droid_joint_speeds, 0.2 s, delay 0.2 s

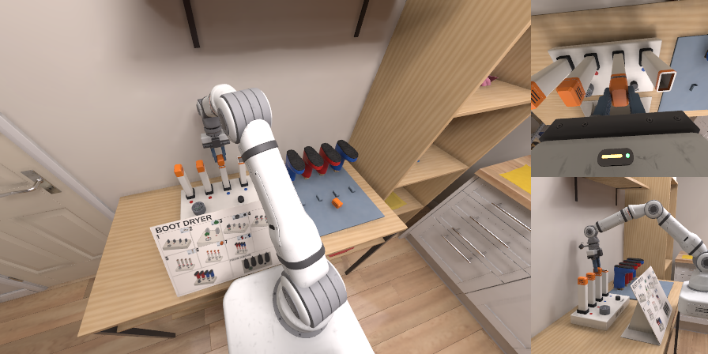R joints -13 42 74 2 74 12, 651 143 251, -18 0 -98, 0 -100 0, 29. Torso joints 581. Base. Head -17 47. Camera 0 127 792, 65 -20 -73, -29 -96 0

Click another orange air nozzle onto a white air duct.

[0.00, 0.05, 0.02, 0.00, -0.06, -0.01, 0.86, -0.001, 0.000, 0.000, 0.00, 0.00, 0.00]
